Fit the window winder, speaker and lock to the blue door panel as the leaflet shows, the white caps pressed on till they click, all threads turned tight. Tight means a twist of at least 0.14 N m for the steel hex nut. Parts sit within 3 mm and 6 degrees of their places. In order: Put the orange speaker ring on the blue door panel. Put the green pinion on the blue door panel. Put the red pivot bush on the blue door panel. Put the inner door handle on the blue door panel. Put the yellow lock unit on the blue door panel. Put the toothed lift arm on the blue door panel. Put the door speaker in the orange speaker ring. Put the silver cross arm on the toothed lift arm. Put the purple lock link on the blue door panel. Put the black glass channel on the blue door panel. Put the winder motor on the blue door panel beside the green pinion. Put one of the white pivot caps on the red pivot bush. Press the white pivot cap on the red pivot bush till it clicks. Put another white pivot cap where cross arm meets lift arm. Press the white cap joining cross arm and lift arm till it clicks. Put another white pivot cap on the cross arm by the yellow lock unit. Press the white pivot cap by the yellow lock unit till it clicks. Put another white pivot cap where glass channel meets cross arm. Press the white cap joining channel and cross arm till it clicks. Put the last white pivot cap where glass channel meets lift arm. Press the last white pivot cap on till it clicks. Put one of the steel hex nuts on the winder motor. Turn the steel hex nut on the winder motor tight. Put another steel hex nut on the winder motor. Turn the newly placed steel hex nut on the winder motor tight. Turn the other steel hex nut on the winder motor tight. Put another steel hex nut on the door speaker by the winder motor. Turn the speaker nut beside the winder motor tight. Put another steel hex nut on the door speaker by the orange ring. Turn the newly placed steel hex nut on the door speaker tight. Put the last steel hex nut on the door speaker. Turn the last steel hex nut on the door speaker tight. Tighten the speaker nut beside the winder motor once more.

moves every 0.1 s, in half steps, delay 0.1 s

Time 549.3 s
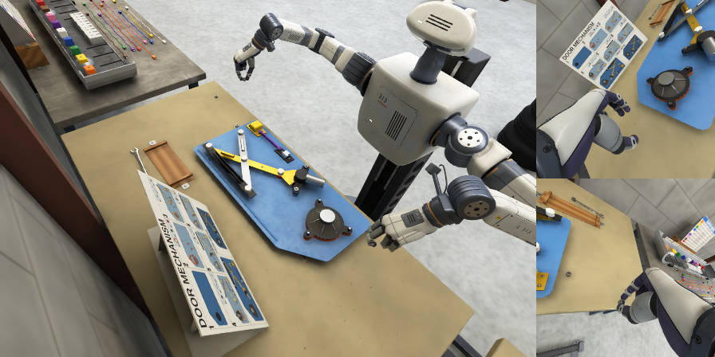C550 R498668524500600500401500488001t515536624i516558626m507545563r490543556l478542551e579652575 L588663334500600500600500506047t515484624i524422625m506422625r490459566l479461560e689638318

B490567454
B488567454
B485563456
B484558460
B485552463
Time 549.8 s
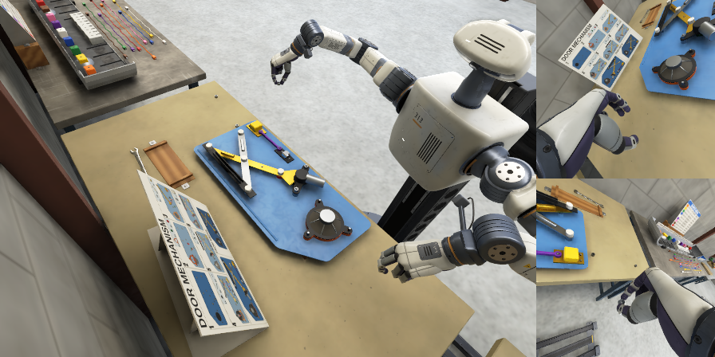C550 R531668520500600500400500503001t515536624i516558626m507545563r490543556l478542551e623652556 L592663319500600501600500491047t515484624i524422625m506422625r490459566l479461560e688638284

B485545468
B486537473
B490527481
B494516488
B497507495
